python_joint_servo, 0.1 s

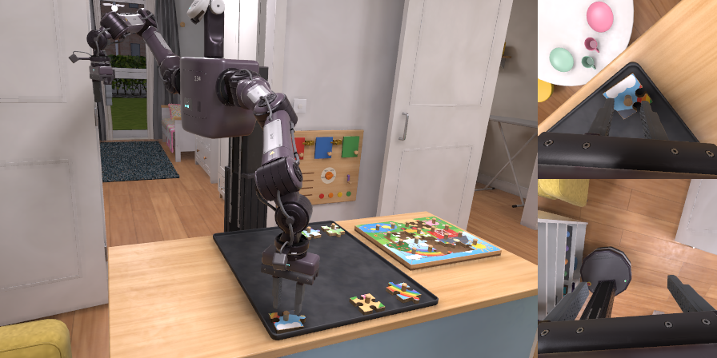R joints -9 135 36 125 -75 48 150, 367 -247 384, 0 0 -100, 0 -100 0, 110. L joints 73 70 -109 27 -67 28 80, 339 740 54, 0 0 -100, 45 -89 0, 36. Torso joints 761. Base. Camera 866 1263 547, -63 -72 -28, -76 65 5
right.servo_j([-0.154, 2.363, 0.625, 2.181, -1.310, 0.830, 2.621])
right.gripper.move(0.110)
left.servo_j([1.276, 1.214, -1.902, 0.463, -1.166, 0.483, 1.404])
left.gripper.move(0.036)
torso.move(0.761)
base.move(0.000, 0.000, 0.000)

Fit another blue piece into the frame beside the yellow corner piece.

right.servo_j([-0.155, 2.363, 0.624, 2.182, -1.308, 0.828, 2.623])
left.servo_j([1.214, 1.168, -1.923, 0.413, -1.114, 0.544, 1.436])
left.gripper.move(0.000)
